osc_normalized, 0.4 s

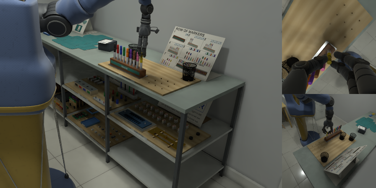R 349 -684 972, -1 4 -100, -95 31 2, 10, tips 0 -14 177, 15 23 178, -15 14 179. Base. Camera -1261 -479 1462, 90 -11 -43, -11 -99 4

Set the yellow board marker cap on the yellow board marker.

[0.000, 0.000, 0.000, 0.000, 0.000, 0.000, 0.77, 0.000, -0.029, 0.005, 0.000, 0.027, 0.001, 0.000, 0.059, 0.015, 0.000, 0.000, 0.000]
